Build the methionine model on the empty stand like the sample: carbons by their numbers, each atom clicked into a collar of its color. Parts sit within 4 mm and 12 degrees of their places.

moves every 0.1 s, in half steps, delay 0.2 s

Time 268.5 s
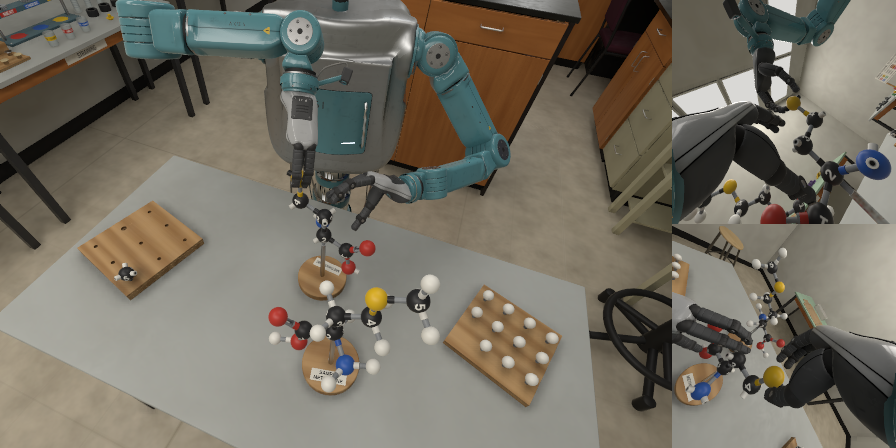C550 R492604374487599494507495400043t515518625i524575625m506576625e424562416 L514628370427543447544589512096t515512623i524395624m506395626e615642441

R473466496508480503500 L472480529493488527500e394590582
R449472489511472505500 L474478531492492526500e372582594
R424484484513466506500 L477476530490494522500e371560588
R397504473513458506500 L479478527490496522500e385536571
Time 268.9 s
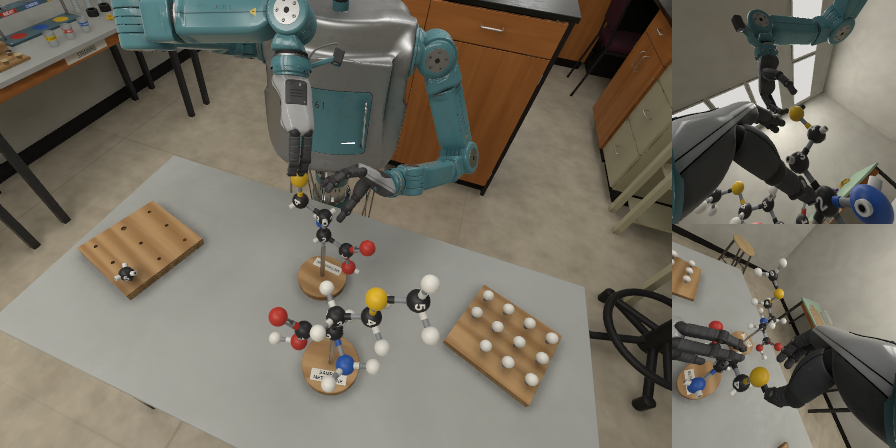C550 R489596373486599497517499401043t515518625i524576625m506576625e422560418 L509624375427528438525596513096t515512623i524395624m506395626e602656452

R378524462512454508500 L480480522491498520500e402520554
R372544457508456510500 L479482517491500516500e417510540
R375558459505460511500 L480486511493500514500e427504528
R380570466502464511500 L482490505494502513500e443500516
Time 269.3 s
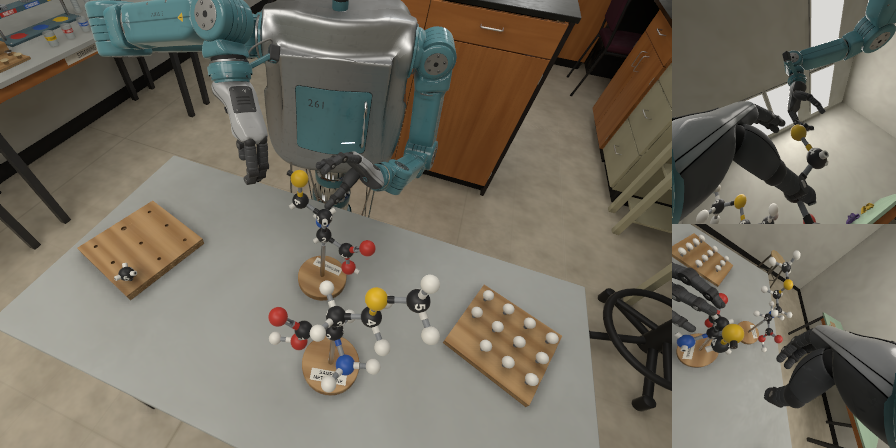C550 R466598367481598501545509411043t515518625i524576625m506576625e406566424 L505619380425512435510599506096t515512623i524395624m506395626e578664468

R382578470501466513500 L481494499495502511500e456498504
R386586475501468513500 L481496492495500507500e471498492
R392592481498470513500 L481498489497500505500e483500486
R396596489497470515500 L487498491e494500488
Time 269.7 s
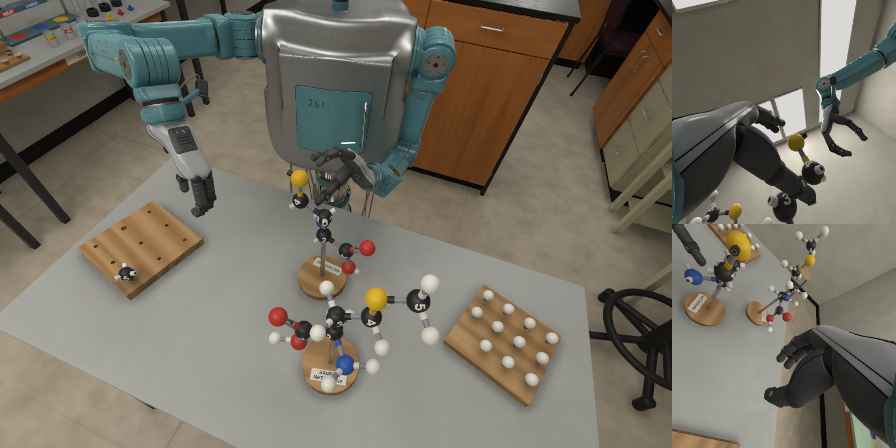C550 R441613360474597497565515426043t515518625i524576625m506576625e394578432 L501617381424503435502600502096t515512623i524395624m506395626e565665472

R397600494497470518500 Le499500494
R401604502499472519500 L500500500
R407610508499472519500
R412610515500472522500
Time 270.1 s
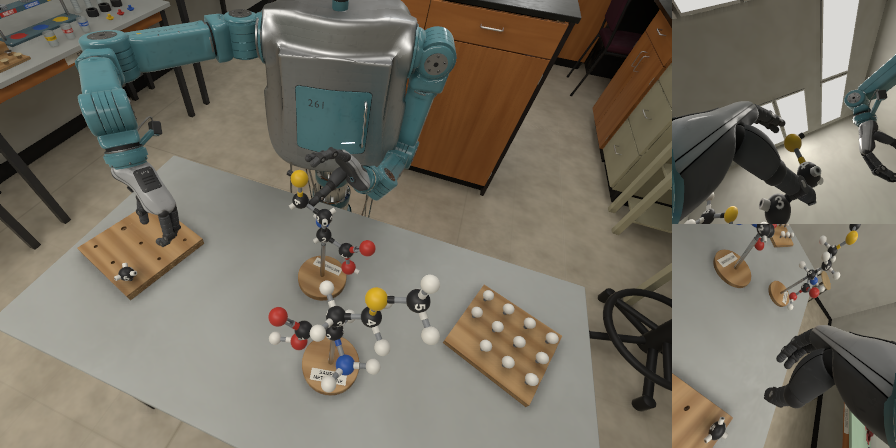C550 R419634358466593489578522441043t515518625i524576625m506576625e387587439 L498617379424501435500600501096t515512623i524395624m506395626e563665470

R419610519498470523500
R436600519501472523500
R450588516502476521500
R465570505500480517500
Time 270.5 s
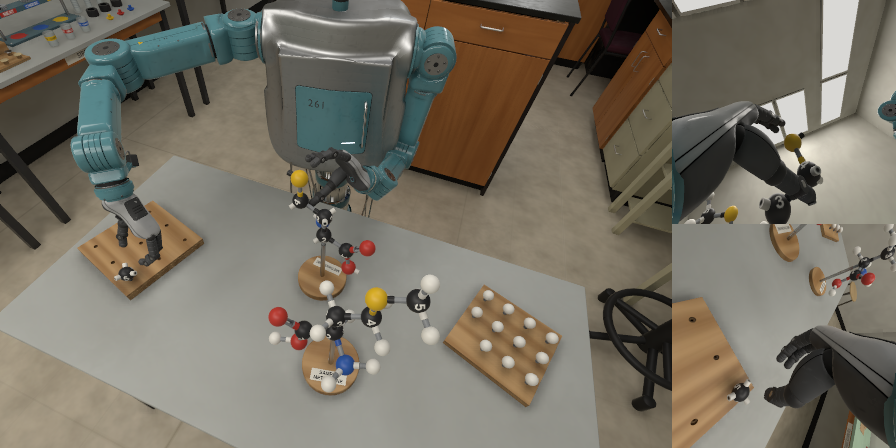C550 R400656361455587481584534457043t515518625i524576625m506576625e383595445 L498617379424501435500600501096t515512623i524395624m506395626e563665470

R476554500501486513500e506510492
R487530498
hold
hold
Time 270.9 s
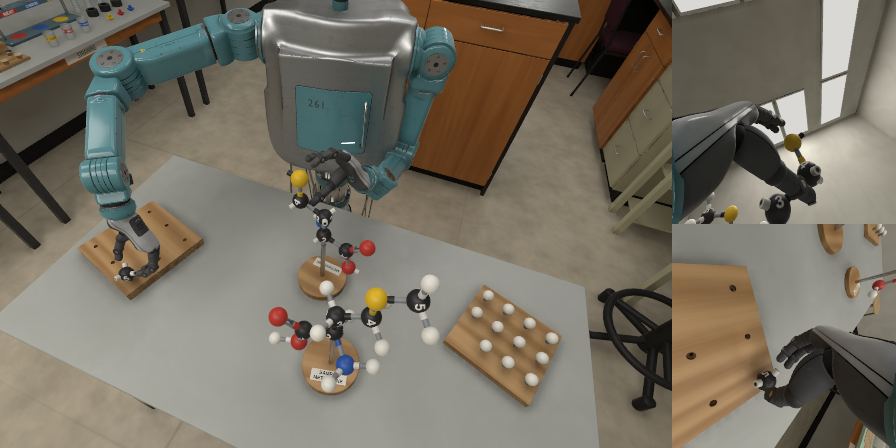C550 R393670362448582476584544469043t515518625i524576625m506576625e384600446 L498617379424501435500600501096t515512623i524395624m506395626e563665470

hold
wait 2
R493510495 L490500490
R487522491 L479500481e501500471
R484528491500498500500 L474500477e502498465
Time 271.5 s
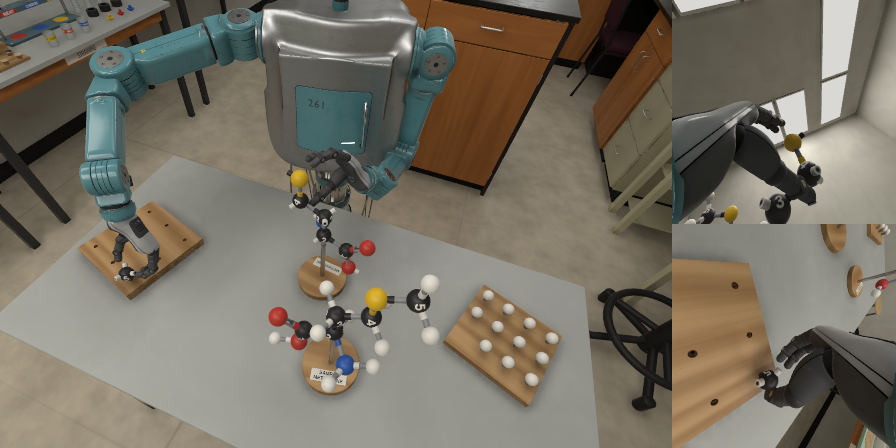C550 R393670362448582476584544469043t515518625i524576625m506576625e384600445 L498617379424501435500600501096t515512623i524395624m506395626e563665470

R486524493 L479502481501500498500
R491512496 L488500489
hold
hold
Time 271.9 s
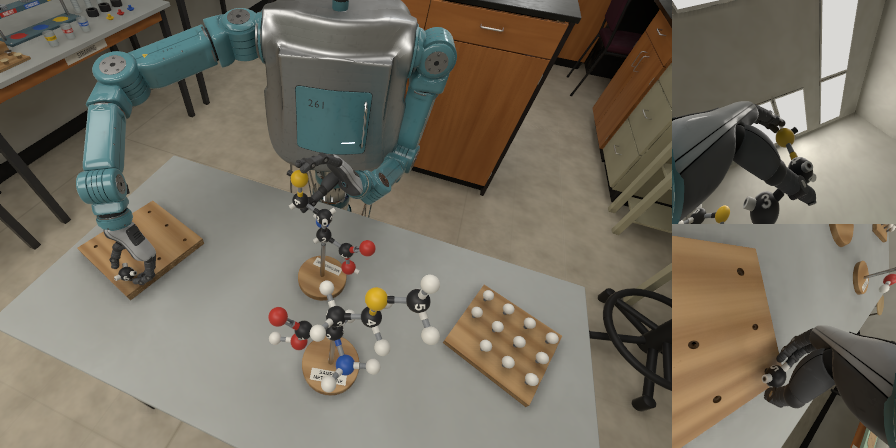C550 R390675360448582476584544469043t515518625i524576625m506576625e385602444 L494617375424501435501600501096t515512623i524395624m506395626e563664464

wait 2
R500502500t500504500i500497500m500498500 L498500499t500493501i500505501m500502499
R498504499t500507500i500495500m500492500 L495500497t500491501i500507501m500507499e503500492
R498504499m500490500 Li500507501m500511500e505500493
Rt500505500i500495500m500495500 Lt499499500i500505500m500506500
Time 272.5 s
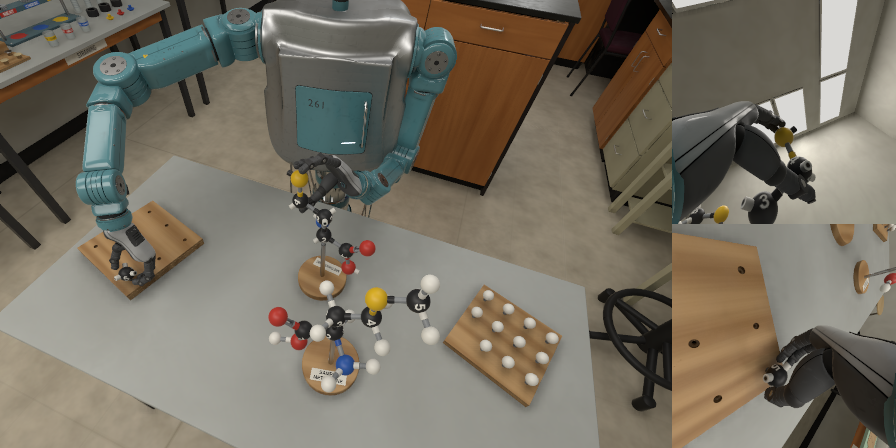C550 R390676360448582475584544469040t515520625i524574625m506575625e386602443 L493617375424501435501600501096t516508624i524398625m506396625e562664463

Rt500501500i500495500m500497500 Lt500496501i499501500m500501500
Ri499500500m500499500 Lt500491502i499502501m500502501
Rt501506499i499499500m500497499 Lt500488502i499502501m500503501
Rt501507498 Li500504501
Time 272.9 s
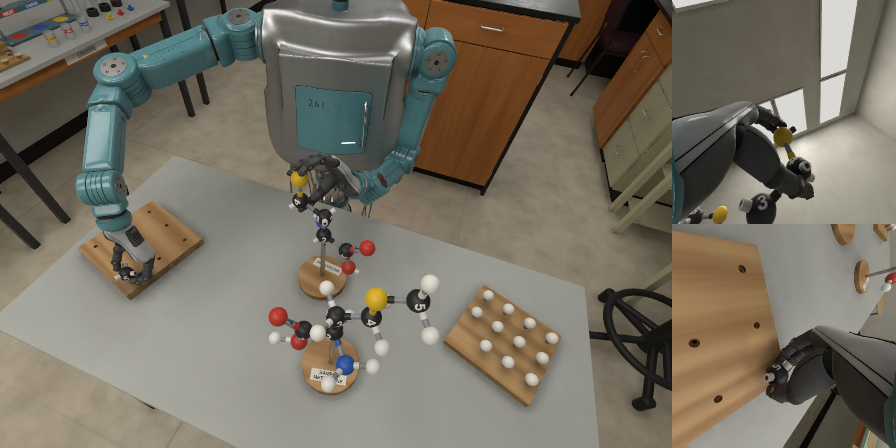C550 R389676360448582475584544469030t515523625i524569625m506568625e386602443 L493617374424501435501600501090t515506624i524401625m506401625e563664462

Rm500497499 Lm500505500
Rt500506499i500497499m500496499 Lt500491501
hold
Li499504501
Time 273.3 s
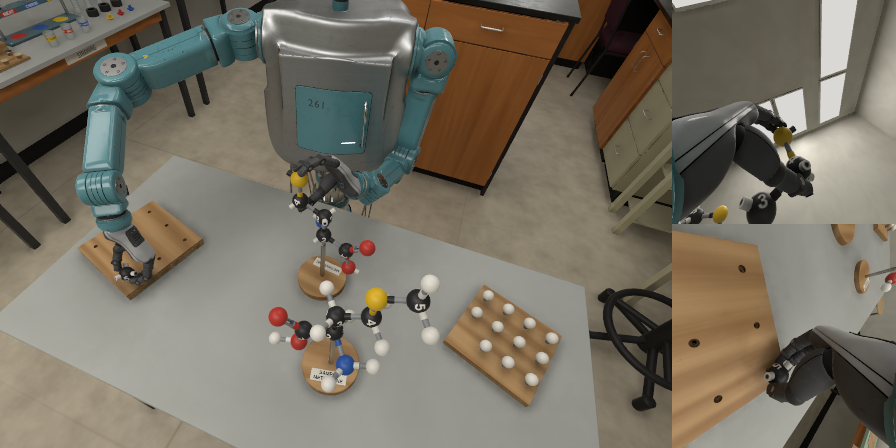C550 R389676360448582475584544469029t515525624i523569626m506568625e386602443 L493617374424501435501600501089t515504624i524401626m506401625e563664462

hold
hold
hold
hold
hold
Lm501504500
hold
hold
Lm500504500
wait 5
Lt500490501
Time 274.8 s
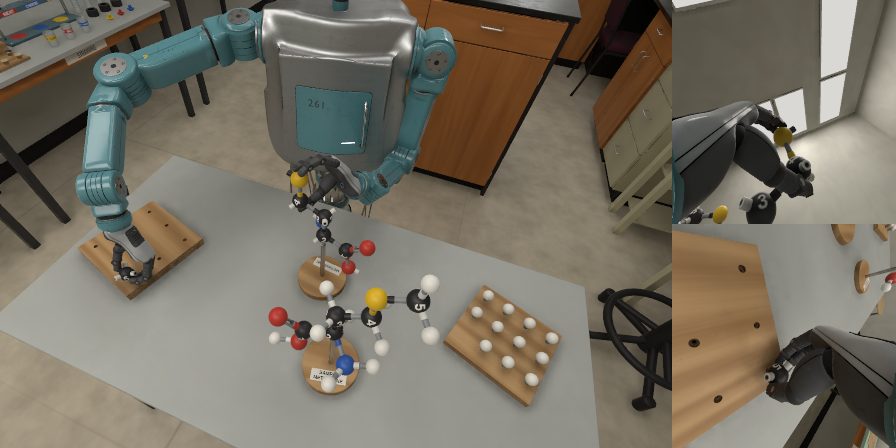C550 R389676360448582475584544469029t515524625i524569625m506568625e386602443 L493617374424501435501600501089t515504624i524401626m506401625e563664462

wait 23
L501500498500504500500
L501500498500506500500
hold
Lt500491501
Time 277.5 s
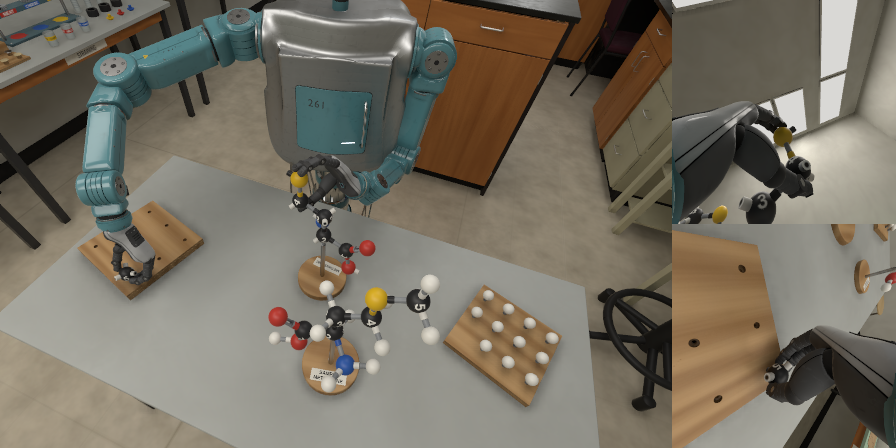C550 R389676360448582475584544469029t515524625i524569625m506568625e386602443 L493617374423501436501600501089t515504624i524401626m506401625e563664462

Lm500504500
Li500503500
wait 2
Lt499492501
Lt500480502i499509502m500509501
Lt501462499i499518502m500518499
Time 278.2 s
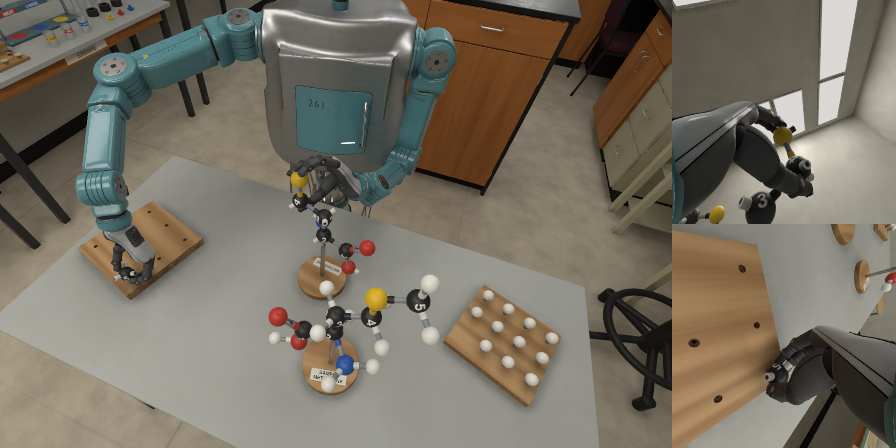C550 R389676360448582475584544469029t515524625i524569625m506568625e386602443 L493617374422501437501600501088t516504624i524402625m506401625e564664461

Lt502447494i498526502m500526498
Lt502447493i498526501
Lt502447492i497526501m501526498
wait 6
Rt499506499i500499500
hold
hold
hold
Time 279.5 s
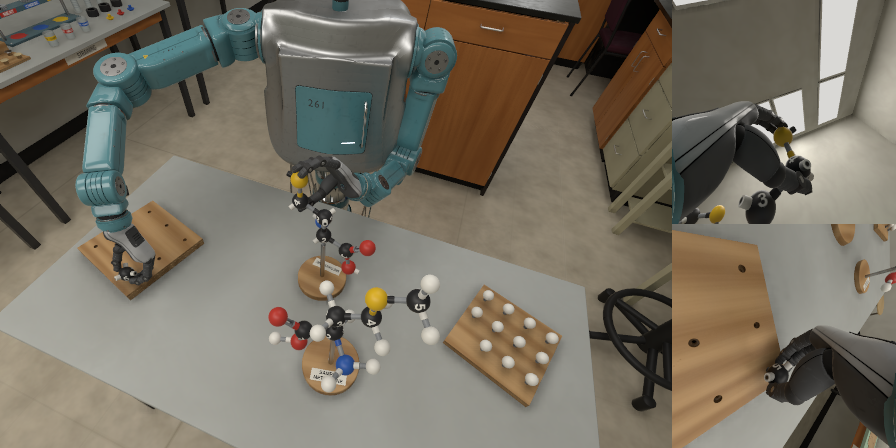C550 R389676360448582476584544469029t515524625i524569625m506568625e386602443 L493617374422501437501600501084t515502625i525403626m506403625e564664461

Lm501525497
hold
Lt503447492
hold
hold
hold
hold
hold
hold
hold
hold
Li496526501
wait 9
Rt501506499i499498500
Li496526500
hold
Lt503450494i497525501m501524498
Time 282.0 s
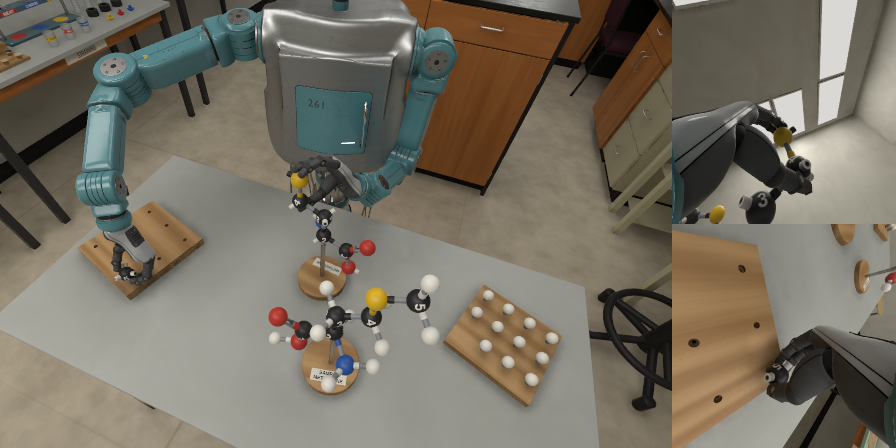C550 R389676360448582476584544469029t515525625i524569625m506568625e386602443 L493617374422501437501600501084t515502625i525403626m505403625e564664461

R500486500 Lt501475501i498512502m501512500
R500464500497500501500 Lt501500500i500499500m501500500
R501448498491498503500 Lt500501500i500499500m500499500
R504444498478496507500 Lt500501500i500498500m500498500
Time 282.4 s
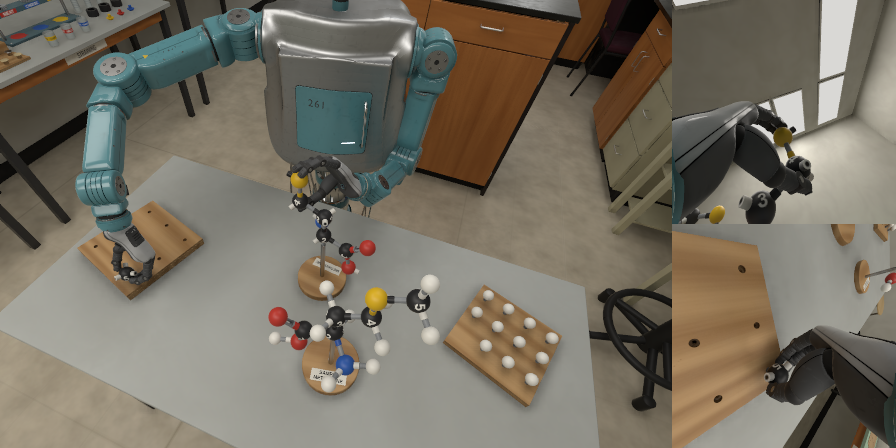C550 R389675360448582476584544469029t515525625i523569626m506568625e386602443 L493617374422502437501600501085t515503625i524403626m505402625e564664461

R513442492465492508500 Li500498500m500498500
R522436486457490509500 Lt500501500i500497500m500496500
R534428480451486507500 Lt500505499i500495499m500494500
R544420475448482505500 Lt500506499i499496499m501495500
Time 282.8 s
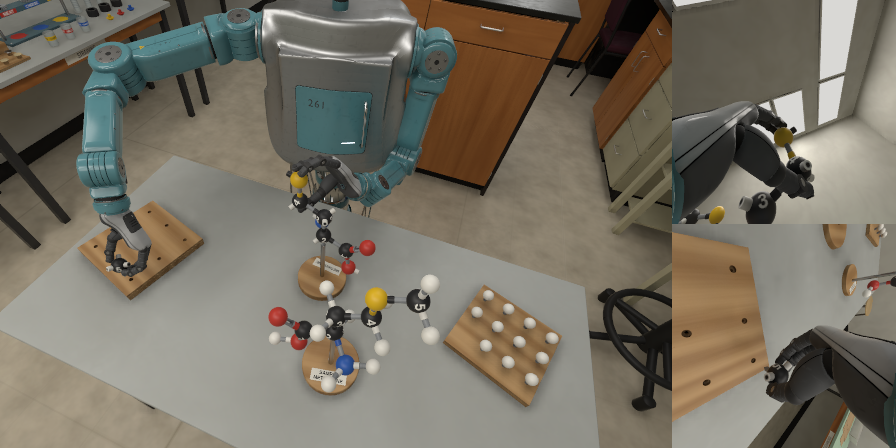C550 R390664359446575462584543465029t515525625i523569626m506568625e382598450 L493617374422501437501600501091t516506624i525401626m505401625e564664461

R554416474447478502500 L503500502
R562412477448474501500 L508502506t500501500
R572410484451470500500t500506499 L513502509i500499500
R579408491451468500500i500497499m500495498 L512500511
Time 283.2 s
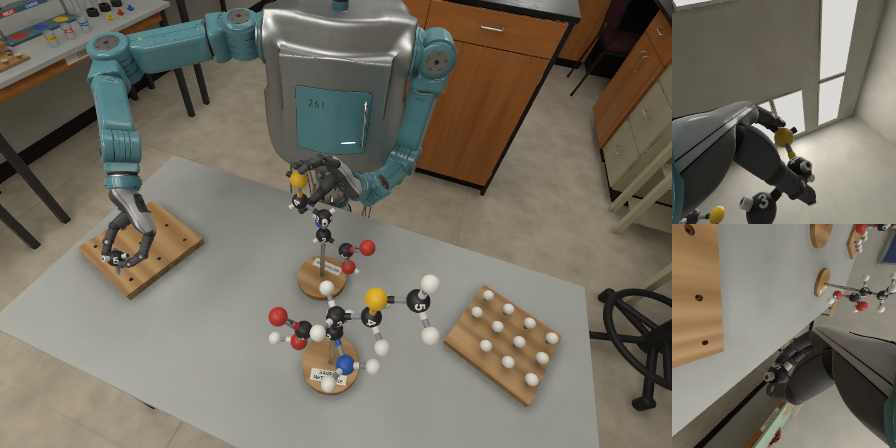C550 R399647353450554432586533462029t515525625i523569626m506568625e378597458 L493617374422501437501600501096t515512623i524396625m506395625e564664461

R585410500452466499500t500508498 L512500511
R588414510456462496500t500507498 L512500511
R592418522459460496500t500508498 L513500509
R595422532461458497500 L513500509
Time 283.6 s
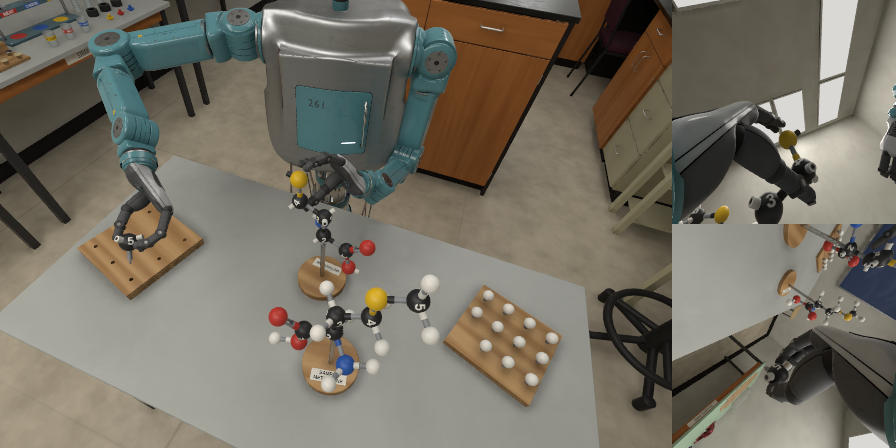C550 R416626350468525409594521473028t515525625i523569625m506567625e377597462 L496617376422501437501600501096t515511623i524396625m506395625e566665463

R594432543462456498500 L512500508
R592442554466454500500 L508500506
R586454565467452502500 L510500507
R581466569469450503500 L513500509
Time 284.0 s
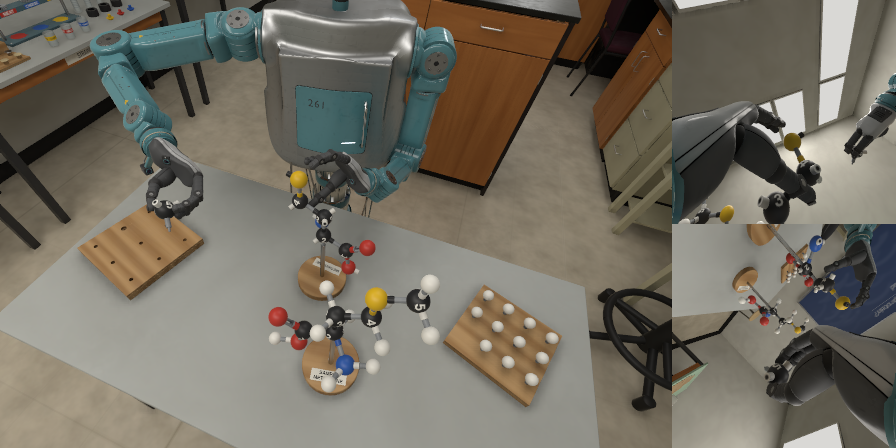C550 R437609356497498400599514497028t515525624i524569625m506567625e376599465 L498617378422501437501600501096t515511623i524396625m506395625e568665466

R573480570473448503500 L521500512
R566490570475448507500 L531500512
R557502561479450510500 L541500511e535500512
R550512551482452512500 L546500507e538498512
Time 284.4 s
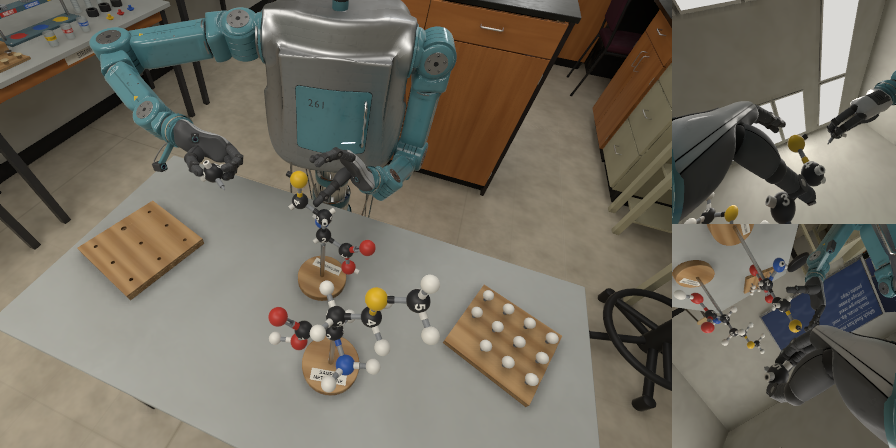C550 R456601370532477408594519528028t515525624i524569625m506567625e376597465 L501617380422501437501600501096t515511623i524396625m506395625e571665468

R539516535485456511500 L545500502
R529518518488464511500 L544500496
R528518502492474509500t499507499 L539500496
R533516491495484507500t499506499i500498500m500496499 L535500495
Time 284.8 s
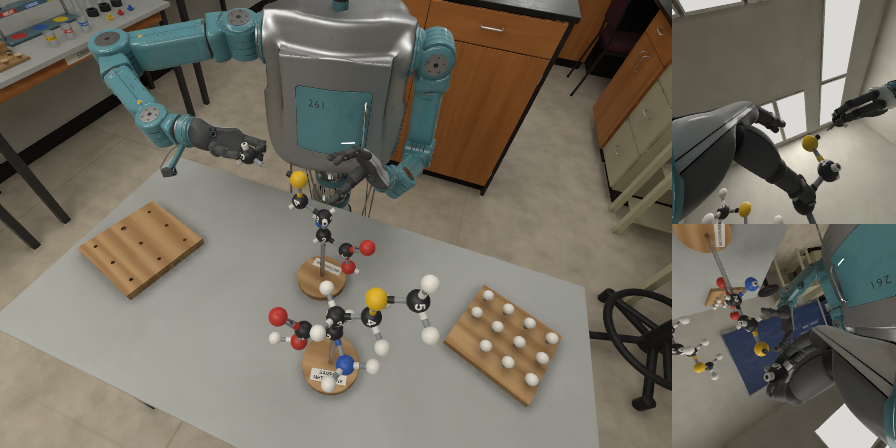C550 R467602382563469428578531555028t515525624i524569625m506567625e377597461 L510617382422501437501600501096t515511623i524396625m506395625e578665470

R527510489498492503500 L523500494
L511500495
hold
hold
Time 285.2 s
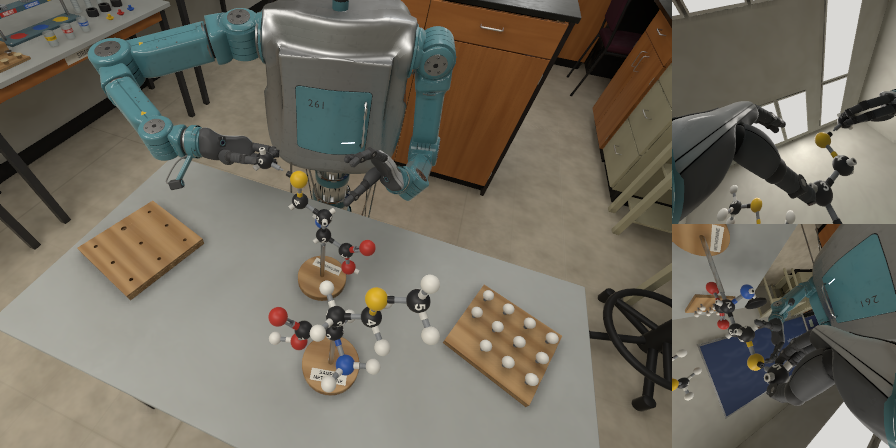C550 R474605382573470439568538563029t514524624i524569625m506567625e380599453 L517617381422501437501600501096t515511623i524396625m506395625e581664471

hold
R501500498
R503500499504500501500
R506500499509500501500
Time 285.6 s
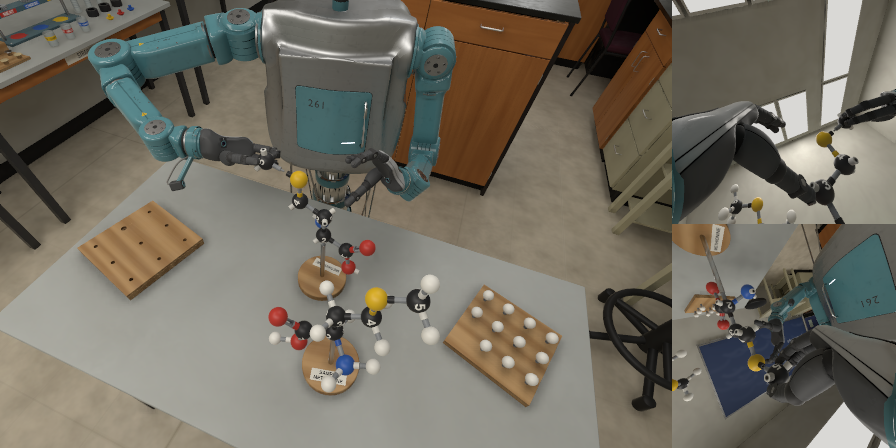C550 R474605382573470439568538563029t514524624i524569626m506567625e380599453 L518617380422501437501600501096t515511623i524396625m506395625e581664471

R506500499508500503500
R504500498
R504500498
R504502498
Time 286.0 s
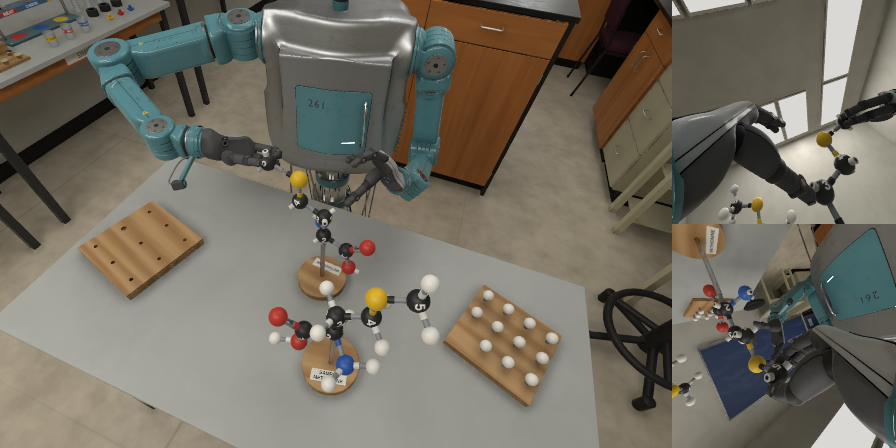C550 R475605381574473438567536565029t514524624i524569626m506567625e380598452 L518617380422501437501600501096t515511623i524396625m506395625e581664471

R507502497
R508502496499500497500
R507504497497500493500
R503508499495500489500t501506499
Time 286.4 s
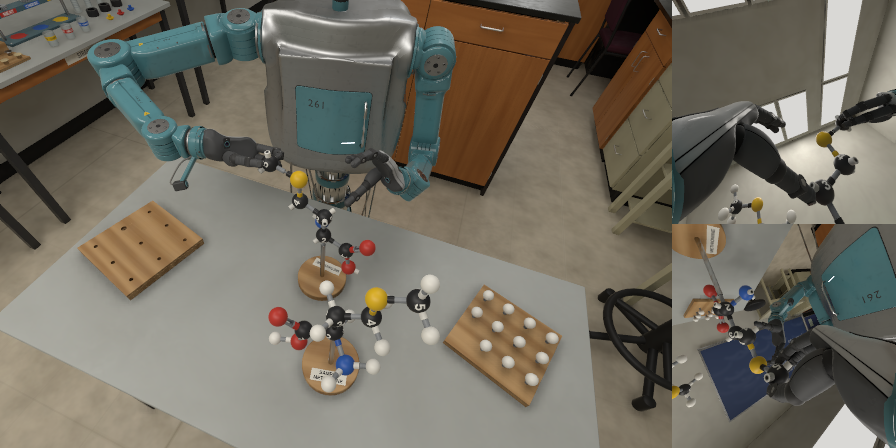C550 R476606381574473438567536565029t514524624i524569626m506567625e381598451 L518617380422501437501600501096t515511623i524396625m506395625e581664471

hold
R500502500498500496500
hold
hold
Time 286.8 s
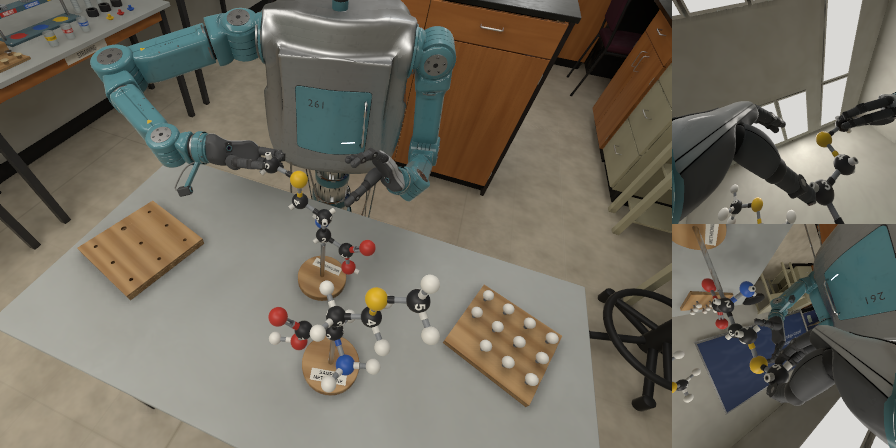C550 R476606381572468439569533564029t515524624i524568626m506567625e381601451 L517617381422501437501600501096t515511623i524396625m506395625e581664471

hold
Rt500503500i500499500m500498500
Rt499500500i500499500m500499500
Rt500499500i500501500m500501500
Rt500499500i500502500m500502500
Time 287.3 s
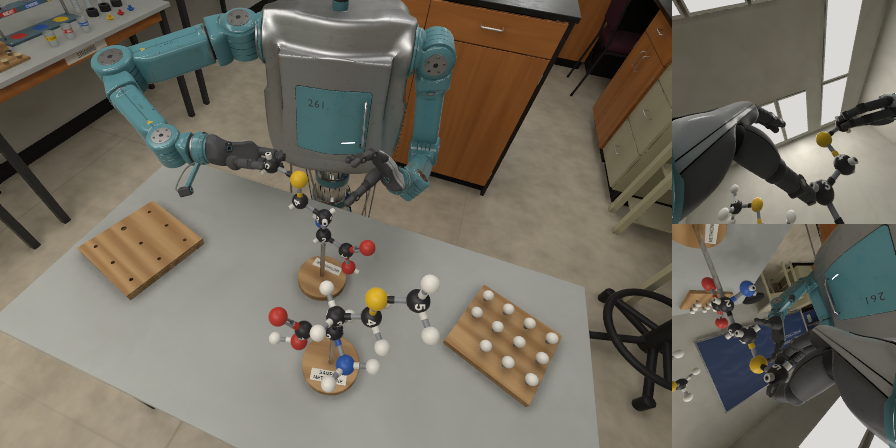C550 R477606381572467439569533564029t515524625i524568626m506567626e382601451 L518617380422501437501600501096t515511623i524396625m506395625e581664471

Rt500498500i500503500m500503500
Rt500497500i500504500m500503500
Rt501495500i500506500m500506500
R499500502
R491504506t501498500m500504500
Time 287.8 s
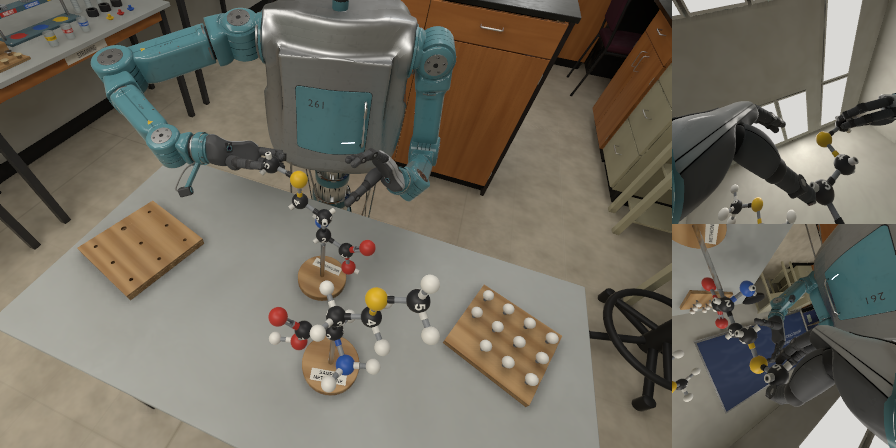C550 R477607380572467439569533564035t514521625i524571626m506570626e382601451 L518617380422501437501600501096t515511623i524396625m506395625e581664471

R484506513
R479508517
R479510520 L499498502500502500500
R484514523504502498500 L491492503496512499500
